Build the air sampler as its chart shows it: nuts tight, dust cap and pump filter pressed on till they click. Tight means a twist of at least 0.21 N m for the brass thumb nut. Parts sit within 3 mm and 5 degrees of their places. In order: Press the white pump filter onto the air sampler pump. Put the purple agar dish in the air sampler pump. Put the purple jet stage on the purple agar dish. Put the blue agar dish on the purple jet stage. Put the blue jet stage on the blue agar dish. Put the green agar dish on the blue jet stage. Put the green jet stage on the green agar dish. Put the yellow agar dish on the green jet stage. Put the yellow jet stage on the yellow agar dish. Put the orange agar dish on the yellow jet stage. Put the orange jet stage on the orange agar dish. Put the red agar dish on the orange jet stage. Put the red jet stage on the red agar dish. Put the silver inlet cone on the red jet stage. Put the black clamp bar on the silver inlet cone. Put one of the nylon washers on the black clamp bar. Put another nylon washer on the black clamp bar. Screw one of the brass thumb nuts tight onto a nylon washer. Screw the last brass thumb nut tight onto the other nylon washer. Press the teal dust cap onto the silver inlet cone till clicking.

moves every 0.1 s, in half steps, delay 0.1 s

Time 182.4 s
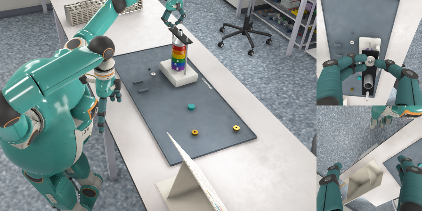C540 R456686461500600499521501598126t500425646i512574647m488574647e396645419 L518710650500600500590500544015t500519630i512488630m488487630e448678646

L501512502
L500506500500500500500
hold
hold
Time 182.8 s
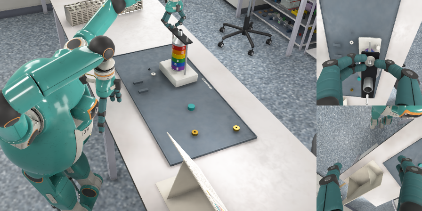C540 R456686461500600499521501598126t500425646i512574647m488574647e396645419 L518712650500600500590500544015t500519630i512488630m488487630e447679646

L500500500
Lm500502499
Lt500499500i500501500m500501500
L500500500500502500500t500501500i500499500m500499500
L500498500t500502500i500498500m500498500
L500494500500500500500t500504500i500496500m500496500
L500482500t500508499i500489500m500490500
